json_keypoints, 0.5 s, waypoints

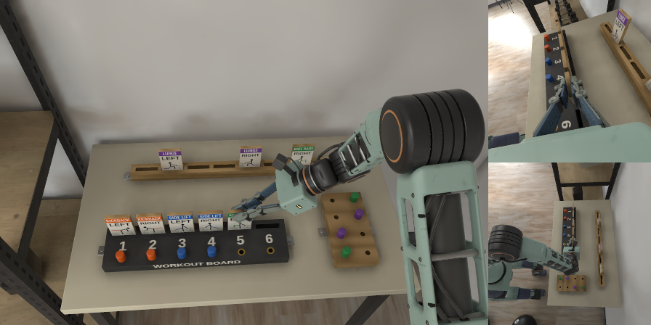R 486 221 922, 1 76 -64, 100 -1 1, 9. Base. Camera 8 281 1757, 60 -8 -80, -8 -100 3
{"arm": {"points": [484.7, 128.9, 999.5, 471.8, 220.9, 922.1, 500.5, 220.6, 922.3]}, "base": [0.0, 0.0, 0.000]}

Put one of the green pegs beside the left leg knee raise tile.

{"arm": {"points": [484.8, 128.8, 999.6, 460.3, 220.8, 922.1, 512.2, 220.2, 922.4]}, "base": [0.0, 0.2, 0.000]}
